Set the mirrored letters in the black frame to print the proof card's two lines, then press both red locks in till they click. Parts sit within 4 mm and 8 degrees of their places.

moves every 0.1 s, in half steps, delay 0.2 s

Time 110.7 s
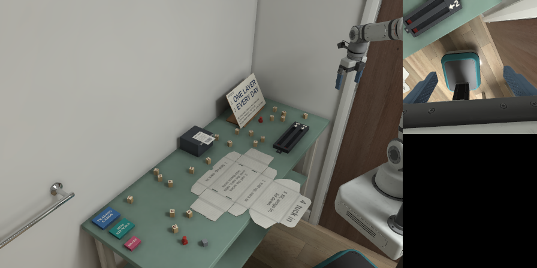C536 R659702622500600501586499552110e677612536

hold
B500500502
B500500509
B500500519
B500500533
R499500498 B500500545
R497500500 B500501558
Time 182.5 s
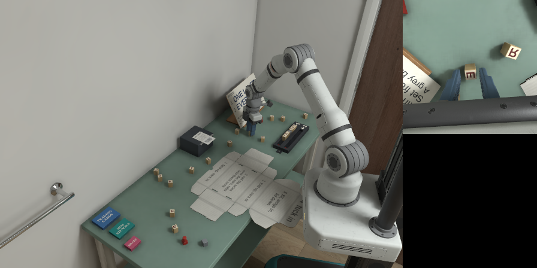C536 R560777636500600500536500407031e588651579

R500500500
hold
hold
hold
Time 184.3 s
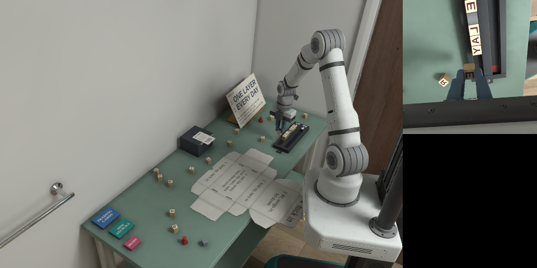C536 R596765620499600500579501439017e609632568

R500500500500500500500
R498500500
hold
R498502500
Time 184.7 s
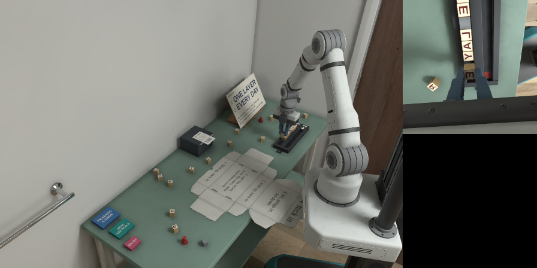C536 R597767620500600500581500441017e609632568

R500512500
R500522500
R500528500
R500526500
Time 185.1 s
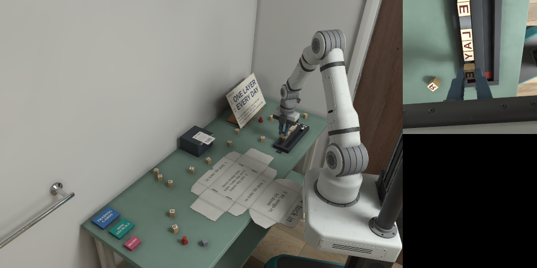C536 R597769620500600500581500441017e609633570

R502522502
R504516503
R502514502
R500506502
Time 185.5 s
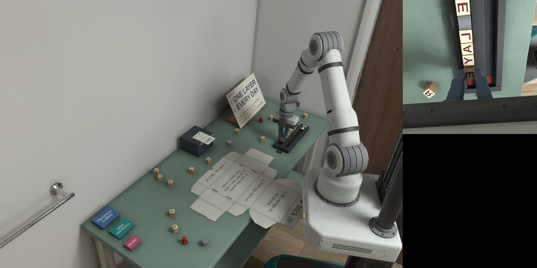C536 R597774620500600500581500441017e609636573

R500502500
hold
hold
R500502500500500500514
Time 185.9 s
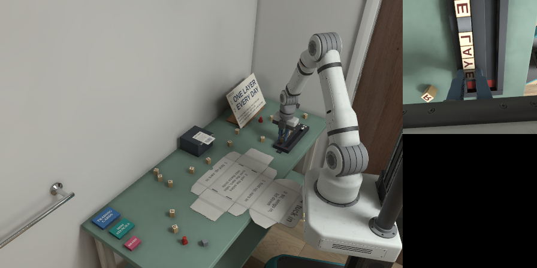C536 R597775620500600500581500441017e608637573

hold
hold
hold
hold
R500498500
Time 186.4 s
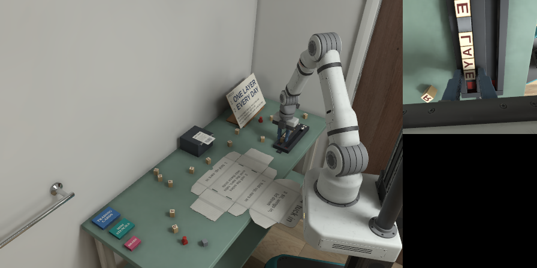C536 R597776620500600500581500441031e608637574

R500486500
R498466502500498500500
R477456503500482500500
R440460508500456500500
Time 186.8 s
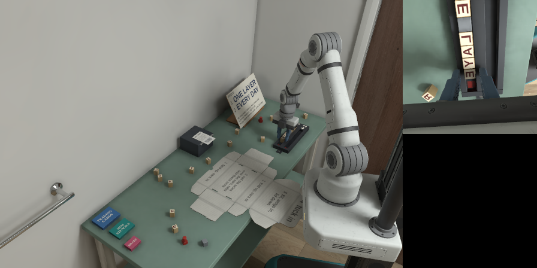C536 R597772620500600500581500441031e609635572

R411474511500438500500
R403490514500432500500
R418506510500440500500
R444518508500458502500
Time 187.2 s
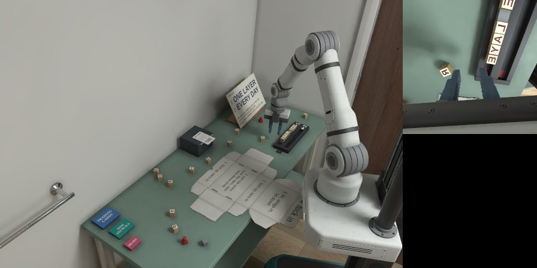C536 R582767622500600500597500476031e601634568

R471520504500478502500
hold
R498502502
hold
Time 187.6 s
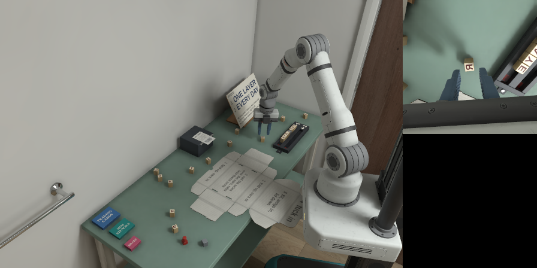C536 R574770623500600500600500496031e597638570

R500500500
R500508498500500500500
R502524498500498500500
R502536500
R500534500
